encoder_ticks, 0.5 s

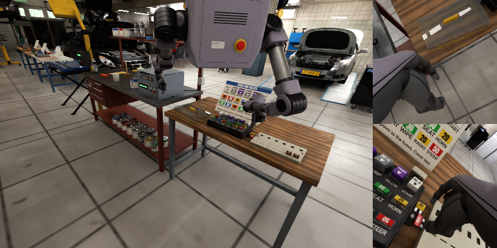R joints -42 10 114 -24 -57 69, 204 -378 96, -5 5 -100, 63 -77 -7, 23, tips 15 20 124, 23 73 126, 5 43 75, -11 40 66, -27 38 59. L joints 55 -1 32 6 -90 -46, 598 259 217, -46 34 -82, -51 65 56, 24, tips 15 -20 124, 23 -73 125, 5 -44 74, -11 -40 66, -27 -38 59. Torso joints 664. Base. Camera -781 260 631, 88 -15 -46, -15 -99 4
1574,2163,3347,1770,1403,2836,23,15,20,124,23,73,126,5,43,75,-11,40,66,-27,38,59,2671,2032,2412,2115,1022,1529,24,15,-20,124,23,-73,125,5,-44,74,-11,-40,66,-27,-38,59,664,0,0,2048

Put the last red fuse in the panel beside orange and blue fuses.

1582,2113,3295,1650,1402,2978,24,15,19,124,23,73,125,5,43,75,-11,40,66,-27,38,60,2671,2032,2411,2115,1022,1529,24,14,-19,124,23,-73,125,5,-44,75,-11,-40,67,-27,-38,59,664,0,0,2048
